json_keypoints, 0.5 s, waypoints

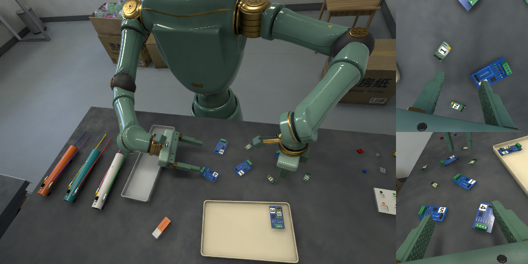R 546 168 69, -24 85 -47, 97 26 -2, 82. L 495 434 45, -2 2 -100, -100 5 2, 50. Camera 820 384 664, -49 -34 -80, -36 92 -17
{"right": {"points": [574.6, 65.3, 125.1, 497.0, 154.5, 70.1, 595.6, 180.8, 68.4]}, "left": {"points": [496.7, 432.4, 164.8, 459.7, 436.2, 45.5, 529.4, 432.6, 44.2]}}

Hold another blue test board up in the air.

{"right": {"points": [574.9, 65.3, 124.8, 497.3, 154.4, 69.7, 596.0, 180.8, 68.1]}, "left": {"points": [449.2, 430.8, 156.7, 422.0, 456.4, 37.4, 471.7, 407.4, 36.0]}}
